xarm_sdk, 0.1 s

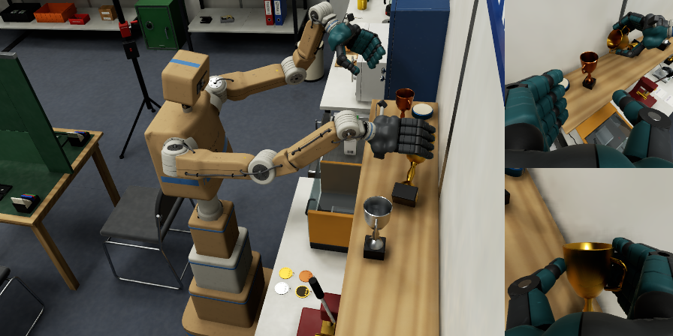R 895 -137 720, 82 33 -48, 58 -47 67, 80, tips 0 -54 180, 43 51 183, 14 51 183, -14 51 183, -43 51 183. L 691 213 813, 70 -51 -50, -59 -81 0, 88, tips 0 58 180, 43 -56 184, 14 -56 184, -14 -56 184, -43 -56 184. Camera 821 -1448 1794, -27 70 -66, 96 26 -12
right.set_servo_cartesian([894.9, -137.0, 720.1, 125.7, -35.0, 89.5])
right.set_gripper_position(433)
right.move_thumb(0.0, -54.5, 180.1)
right.move_index(42.7, 51.0, 183.3)
right.move_middle(14.2, 51.1, 183.3)
right.move_ring(-14.2, 51.0, 183.3)
right.move_little(-42.7, 51.0, 183.3)
left.set_servo_cartesian([691.3, 213.1, 812.9, -179.9, -60.0, -36.2])
left.set_gripper_position(479)
left.move_thumb(0.0, 58.5, 180.2)
left.move_index(42.7, -55.5, 183.7)
left.move_middle(14.2, -55.5, 183.7)
left.move_ring(-14.2, -55.5, 183.7)
left.move_little(-42.7, -55.5, 183.7)

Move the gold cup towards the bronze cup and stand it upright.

right.set_servo_cartesian([891.9, -155.9, 738.2, 123.6, -42.7, 90.5])
right.set_gripper_position(352)
right.move_thumb(0.0, -32.1, 177.3)
right.move_index(42.7, 40.4, 182.4)
right.move_middle(14.2, 40.5, 182.4)
right.move_ring(-14.2, 40.4, 182.4)
right.move_little(-42.7, 41.4, 182.4)
left.set_servo_cartesian([691.5, 213.0, 812.8, -179.9, -60.0, -36.2])
left.set_gripper_position(484)
left.move_thumb(0.0, 59.1, 180.2)
left.move_index(42.7, -56.2, 183.7)
left.move_middle(14.2, -56.2, 183.7)
left.move_ring(-14.2, -56.2, 183.7)
left.move_little(-42.7, -56.2, 183.7)
